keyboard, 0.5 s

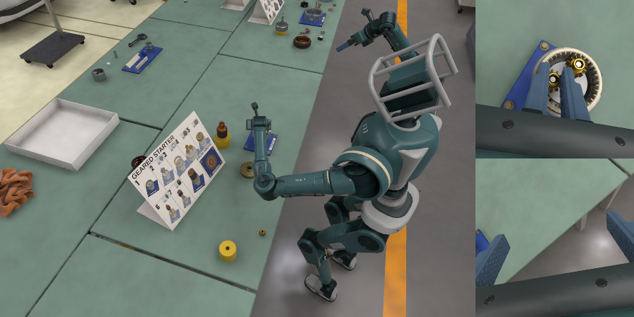R 495 746 1331, -44 74 50, 76 1 65, 110. L 94 1048 1119, 3 72 70, 100 -1 -2, 13. Base. Camera 1171, 0 75 66, 100 0 0

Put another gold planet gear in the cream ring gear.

L> a1 f2 z15
